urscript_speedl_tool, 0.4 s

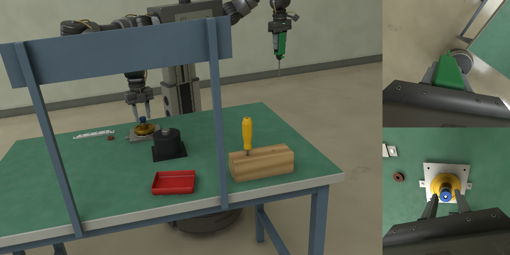R -257 490 1262, 0 100 0, 90 0 43, 40. L 405 321 1611, 0 100 0, -87 0 -50, 42. Base. Camera 575, -4 41 91, 99 10 0

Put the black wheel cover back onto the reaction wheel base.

speedl(in_tool([-0.008, 0.001, -0.077, 0.01, -0.02, -0.48]), a=5) # right
rq_move(141) # right
speedl(in_tool([0.000, 0.000, 0.000, 0.00, 0.00, 0.00]), a=5) # left
rq_move(185) # left
set_base([0.000, 0.000, 0.000])
